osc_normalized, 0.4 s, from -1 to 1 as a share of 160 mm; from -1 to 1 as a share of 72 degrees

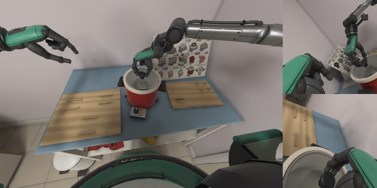R 459 -75 210, 0 0 -100, 57 82 0, 27, tips 12 26 123, 24 67 125, 6 69 125, -10 43 56, -22 42 51. L 458 189 325, 21 -55 -81, -27 76 -59, 17, tips 15 -25 124, 15 -69 125, 7 -44 74, -10 -40 66, -22 -39 59. Base. Head -9 48. Camera 102 -12 510, 61 -10 -79, -16 -99 1

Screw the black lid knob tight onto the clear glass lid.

[0.000, -0.003, -0.001, -0.004, 0.000, -0.103, 0.76, 0.007, 0.003, 0.005, 0.003, 0.007, 0.005, 0.000, 0.000, 0.000, 0.000, 0.000, 0.000, 0.000, 0.000, 0.000, 0.000, 0.000, 0.000, 0.000, 0.000, 0.000, 0.66, 0.000, 0.000, 0.000, 0.000, 0.000, 0.000, 0.000, 0.000, 0.000, 0.000, 0.000, 0.000, 0.000, 0.000, 0.000, 0.000, 0.000, 0.000, 0.000, 0.000]
